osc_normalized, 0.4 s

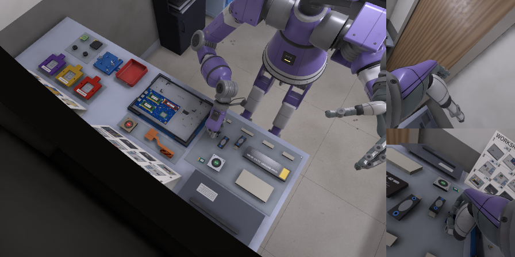R 393 -100 9, 2 11 -99, 100 1 2, 3, tips 18 33 106, 19 58 108, 7 43 70, -10 40 62. L 486 247 576, 79 -56 -24, -56 -82 5, 96, tips 15 12 123, 21 -106 124, 4 -106 125, -13 -107 122. Base. Camera 848 133 1089, -35 -28 -90, -58 81 -3

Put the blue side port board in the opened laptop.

[0.000, 0.000, 0.043, 0.000, 0.000, 0.000, 0.99, 0.001, 0.013, -0.005, 0.001, -0.019, -0.010, 0.000, 0.000, -0.023, 0.000, 0.007, -0.021, 0.000, 0.000, 0.000, 0.000, 0.000, 0.000, -1.00, 0.000, 0.000, 0.000, 0.000, 0.000, 0.000, 0.000, 0.000, 0.000, 0.000, 0.000, 0.000, 0.000, 0.000, 0.000]
